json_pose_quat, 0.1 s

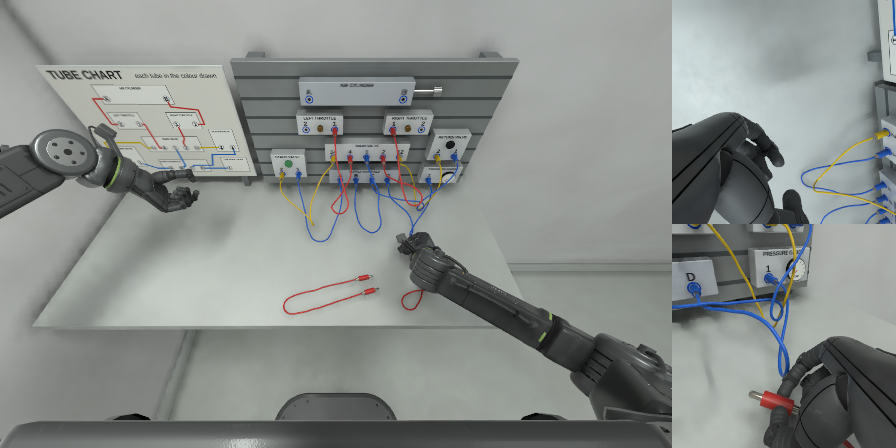R 526 -191 23, 48 39 -79, 64 -77 0, 2, tips 14 28 91, 17 47 93, 5 38 53, -8 35 47, -18 35 43. L 528 292 237, 42 -87 -25, 6 -25 97, 14, tips 14 -21 90, 14 -58 92, 5 -37 62, -8 -34 56, -18 -33 50. Base. Head 0 52. Camera 129 1 613, 62 0 -78, 0 -100 0
{"right": {"position": [0.526, -0.191, 0.023], "rotation": [0.110, -0.889, -0.321, -0.307], "gripper": 0.002, "thumb": [0.014, 0.028, 0.091], "index": [0.017, 0.047, 0.093], "middle": [0.005, 0.038, 0.053], "ring": [-0.008, 0.035, 0.047], "little": [-0.018, 0.035, 0.043]}, "left": {"position": [0.528, 0.292, 0.237], "rotation": [0.591, 0.777, 0.154, 0.154], "gripper": 0.014, "thumb": [0.014, -0.021, 0.090], "index": [0.014, -0.058, 0.092], "middle": [0.005, -0.037, 0.062], "ring": [-0.008, -0.034, 0.056], "little": [-0.018, -0.033, 0.050]}, "base": [0.000, 0.000, 0.000], "head": [-0.001, 0.900]}

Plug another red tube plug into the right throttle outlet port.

{"right": {"position": [0.523, -0.192, 0.024], "rotation": [0.118, -0.888, -0.318, -0.309], "gripper": 0.000, "thumb": [0.016, 0.036, 0.087], "index": [0.017, 0.038, 0.088], "ring": [-0.009, 0.036, 0.046]}, "left": {"thumb": [0.014, -0.020, 0.091], "ring": [-0.008, -0.034, 0.055], "little": [-0.017, -0.033, 0.049]}, "head": [-0.002, 0.897]}
